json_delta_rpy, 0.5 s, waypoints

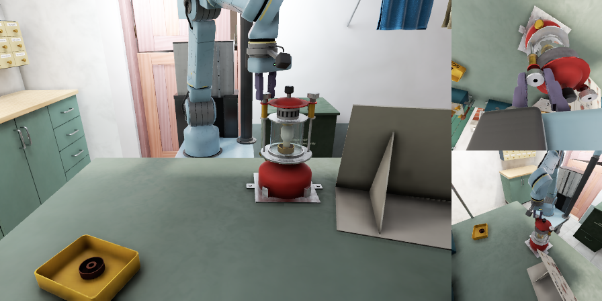R 487 218 257, 1 0 -100, -61 80 0, 25. Base. Camera 1184 180 405, -92 -7 -39, -6 100 -3

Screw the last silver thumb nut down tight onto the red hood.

{"arm": {"position": {"x": -1.4, "y": -1.9, "z": 1.0}, "rotation": {"roll": 0.0, "pitch": 0.0, "yaw": -8.2}, "grip": 0.24}}
